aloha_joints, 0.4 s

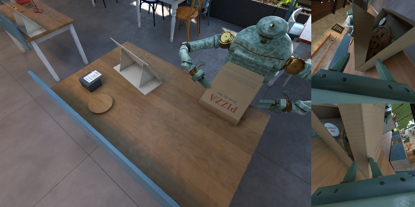R joints 76 56 -50 104 145 -79 78, 541 -154 99, 0 87 -50, 35 47 81, 36. L joints 50 85 -42 130 157 -30 42, 479 185 109, 35 -91 -24, -38 9 -92, 76. Torso joints 146. Base. Camera 1366 47 924, -47 -37 -80, -63 78 0
[0.876, 1.481, -0.741, 2.271, 2.742, -0.525, 0.736, 0.69, 1.333, 0.985, -0.872, 1.812, 2.530, -1.380, 1.368, 0.33, 0.146, 0.000, 0.000, 0.000]

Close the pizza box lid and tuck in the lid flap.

[0.887, 1.510, -0.714, 2.289, 2.855, -0.629, 0.791, 0.72, 1.334, 0.984, -0.873, 1.812, 2.528, -1.380, 1.369, 0.33, 0.147, 0.000, 0.000, 0.000]
